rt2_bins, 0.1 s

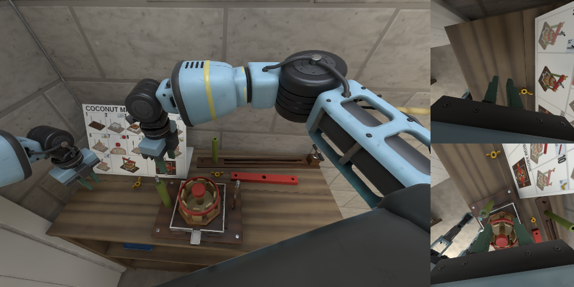R 483 31 229, 0 0 -100, 87 -50 0, 45. L 563 308 110, 0 1 -100, 73 -68 -1, 18. Base. Head -16 45. Camera 145 -22 617, 68 -19 -71, -27 -96 0

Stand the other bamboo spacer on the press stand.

0 140 111 125 128 128 128 151 128 128 128 128 128 128 212 128 128 128 128 128
